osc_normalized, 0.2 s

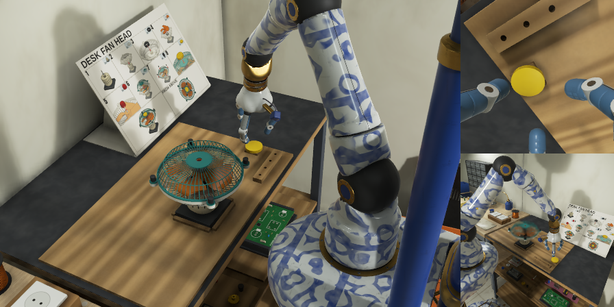R 443 -291 91, 11 -7 -99, 86 51 5, 60, tips 0 -38 147, 32 19 147, -33 19 146. Base. Camera -107 801 960, 39 -69 -61, -88 -47 -4

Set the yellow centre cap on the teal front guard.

[0.027, -0.069, -0.104, 0.095, 0.120, -0.016, 0.16, 0.000, 0.000, 0.000, 0.000, 0.000, 0.000, 0.000, 0.000, 0.000, 0.000, 0.000, 0.000]
